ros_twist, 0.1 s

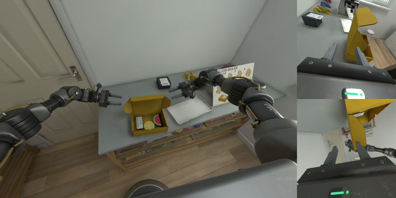R 623 -280 1006, 3 94 -35, -100 3 0, 56. L 636 78 1006, -3 -94 -34, -100 4 0, 56. Base. Head -11 46. Camera 126 -16 1519, 68 -13 -72, -19 -98 0

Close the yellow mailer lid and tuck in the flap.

right_twist: {linear: {x: 0.000, y: 0.000, z: 0.000}, angular: {x: 0.00, y: 0.00, z: 0.00}}
right_gripper: {position: 0.056}
left_twist: {linear: {x: 0.000, y: 0.000, z: 0.000}, angular: {x: 0.00, y: 0.00, z: 0.00}}
left_gripper: {position: 0.056}
cmd_vel: {linear: {x: 0.000, y: 0.000}, angular: {z: 0.00}}
head: {pan: 0.00, tilt: 0.00}
